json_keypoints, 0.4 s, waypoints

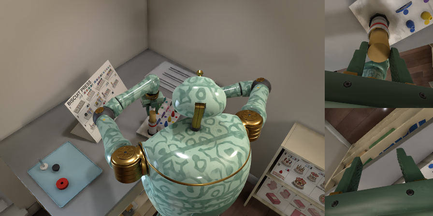R 366 -225 105, 1 0 -100, -6 100 0, 58. L 456 5 196, -3 0 -100, -8 -100 0, 36. Base. Camera -416 314 1215, 63 -26 -73, -37 -93 2
{"right": {"points": [364.7, -224.6, 224.7, 367.7, -264.0, 104.9, 363.4, -186.2, 104.6]}, "left": {"points": [459.1, 4.8, 316.0, 453.6, -22.5, 196.0, 457.8, 33.2, 196.1]}, "base": [0.0, 0.0, 0.000]}

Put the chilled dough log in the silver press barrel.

{"right": {"points": [363.9, -225.1, 225.2, 366.8, -264.4, 105.3, 362.3, -186.7, 105.0]}, "left": {"points": [459.0, 4.8, 301.0, 453.7, -20.7, 181.0, 457.6, 31.5, 181.1]}, "base": [0.1, -0.5, -0.001]}
